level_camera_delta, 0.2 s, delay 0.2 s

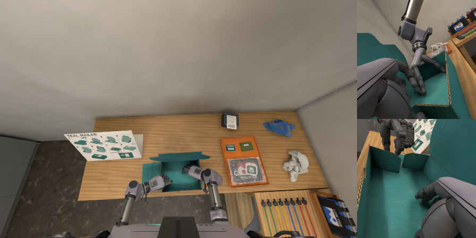R 81 975 -74, -24 94 -23, -83 -8 55, 96, tips 15 -15 121, 26 105 125, 5 106 125, -16 107 122, -40 102 103. L -77 928 -101, 50 85 15, -79 52 -33, 29, tips 16 -16 108, 24 -76 110, 5 -44 74, -11 -40 66, -27 -38 59. Base. Head 0 69. Camera 1793, 0 93 36, 100 0 0

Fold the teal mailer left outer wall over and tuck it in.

R502513496498499500495t491510501i501501500m500500500r502478504l500500500 L473500501504491499499t500500500i500500500m500500499r500500499l500501500 B500500500 E500500
